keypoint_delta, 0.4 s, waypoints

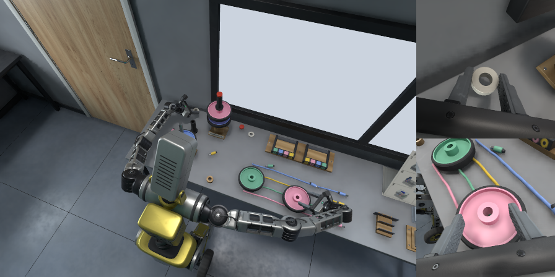R 474 1294 426, -55 62 56, 71 0 70, 69. L -115 1334 1052, 70 62 36, 45 0 -89, 38. Base. Camera 1386, -2 85 53, 100 2 0

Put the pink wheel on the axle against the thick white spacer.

R500500500 L478383444500501473526500463
